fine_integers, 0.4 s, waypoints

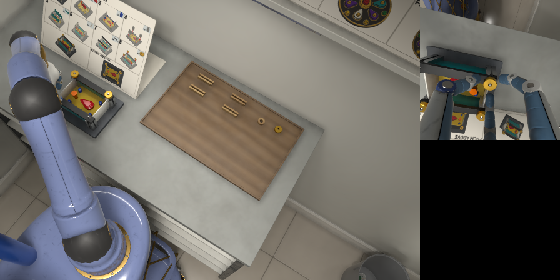R 363 431 943, 0 -1 -100, 31 95 -1, 38, tips 0 -27 147, 23 13 147, -24 13 146. Base. Camera 39 -266 2079, 38 15 -91, 53 -85 7
36336,43107,94346,4863,31004,-118,3794,0,-2709,14695,2319,1338,14676,-2355,1331,14649,0,0,0

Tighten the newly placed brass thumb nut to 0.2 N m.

36321,43171,94294,-8436,30278,-31,3811,0,-2705,14700,2284,1363,14691,-2365,1342,14657,-3,-9,-1
